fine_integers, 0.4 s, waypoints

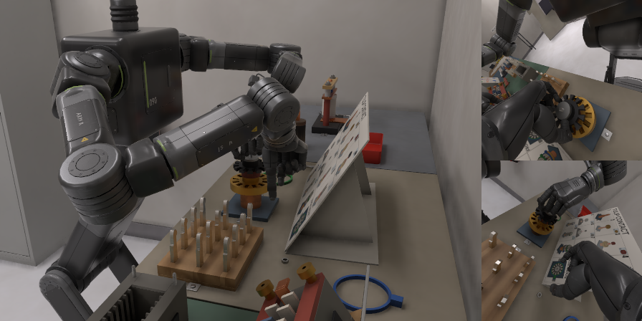R 412 -175 1053, 0 0 -100, 1 100 0, 34, tips 15 13 125, 15 80 126, 6 44 74, -10 40 66, -21 39 60. L 305 2 1036, -1 0 -100, 51 86 0, 25, tips 16 -19 107, 16 -75 108, 6 -43 74, -10 -40 65, -21 -39 58. Base. Camera 602 -1000 1430, -29 89 -36, 95 30 -1
41161,-17458,105281,-146,-31404,19,3357,1506,1335,12468,1477,8023,12570,606,4361,7434,-1017,4005,6632,-2118,3880,5970,30535,232,103618,-8371,-30210,35,2525,1617,-1909,10689,1639,-7524,10780,613,-4343,7379,-966,-4022,6468,-2149,-3887,5785,0,0,0

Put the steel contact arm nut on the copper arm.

41169,-17539,105263,-153,-31399,45,3426,1436,1280,12469,1479,8043,12571,607,4363,7446,-1022,4004,6616,-2086,3873,5978,31099,1852,107496,-8262,-30281,113,2965,1617,-1613,10688,1648,-7822,10778,614,-4341,7321,-967,-4033,6615,-2149,-3887,5985,-40,4,0
